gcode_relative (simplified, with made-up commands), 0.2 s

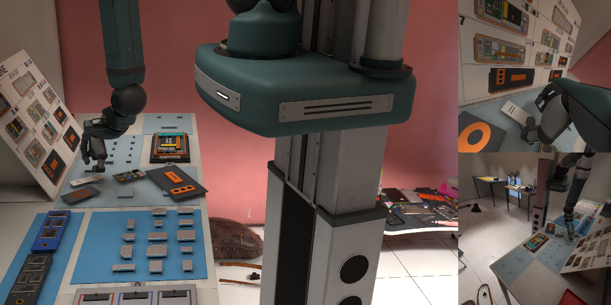R 307 -386 30, 17 3 -98, 30 -96 2, 18, tips 17 23 107, 17 70 108, 6 43 74. Base. Camera 397 742 527, -34 -86 -38, -93 36 3

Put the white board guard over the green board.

G91 G1 X6.0 Y4.9 Z-4.7 A0.1 B-0.1 C0.7 S18.6
